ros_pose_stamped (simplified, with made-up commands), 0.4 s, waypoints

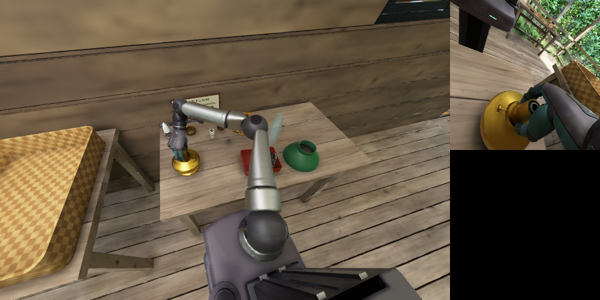R 516 201 107, 0 1 -100, -87 49 1, 40, tips 14 19 124, 24 73 126, 6 73 125, -10 43 56, -22 42 51. Base. Head -17 52. Camera 15 133 730, 59 -18 -79, -29 -96 0
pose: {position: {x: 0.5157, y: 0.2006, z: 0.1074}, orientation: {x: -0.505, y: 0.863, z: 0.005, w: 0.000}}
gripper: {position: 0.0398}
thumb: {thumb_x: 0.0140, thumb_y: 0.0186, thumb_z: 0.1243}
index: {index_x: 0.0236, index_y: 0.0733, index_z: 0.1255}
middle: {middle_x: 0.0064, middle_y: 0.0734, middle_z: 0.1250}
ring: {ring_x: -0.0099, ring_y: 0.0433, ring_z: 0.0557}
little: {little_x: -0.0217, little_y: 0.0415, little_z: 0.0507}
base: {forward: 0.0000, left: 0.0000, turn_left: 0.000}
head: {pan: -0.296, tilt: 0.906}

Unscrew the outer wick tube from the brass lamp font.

pose: {position: {x: 0.5161, y: 0.1993, z: 0.1076}, orientation: {x: -0.506, y: 0.862, z: -0.001, w: -0.001}}
gripper: {position: 0.0276}
thumb: {thumb_x: 0.0140, thumb_y: 0.0184, thumb_z: 0.1243}
index: {index_x: 0.0235, index_y: 0.0739, index_z: 0.1256}
middle: {middle_x: 0.0063, middle_y: 0.0739, middle_z: 0.1251}
ring: {ring_x: -0.0099, ring_y: 0.0428, ring_z: 0.0557}
little: {little_x: -0.0211, little_y: 0.0407, little_z: 0.0514}
head: {pan: -0.295, tilt: 0.905}
